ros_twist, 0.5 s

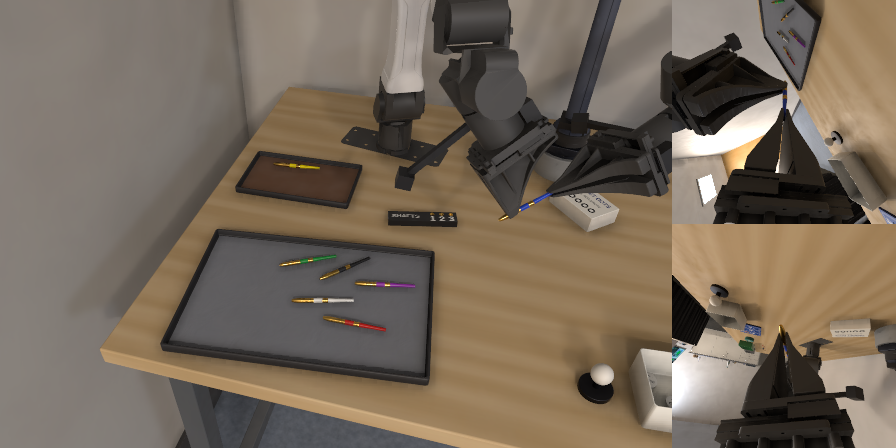R 330 -42 928, -9 62 -78, -82 -49 -30, 5. L 291 7 949, 72 -57 -39, -1 55 -83, 3. Camera 958 11 1398, -69 -33 -64, -43 90 0

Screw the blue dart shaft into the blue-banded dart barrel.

right_twist: {linear: {x: -0.002, y: 0.002, z: 0.001}, angular: {x: 0.01, y: 0.01, z: 0.01}}
right_gripper: {position: 0.001}
left_twist: {linear: {x: 0.001, y: 0.004, z: 0.001}, angular: {x: 1.19, y: -1.43, z: -1.03}}
left_gripper: {position: 0.000}
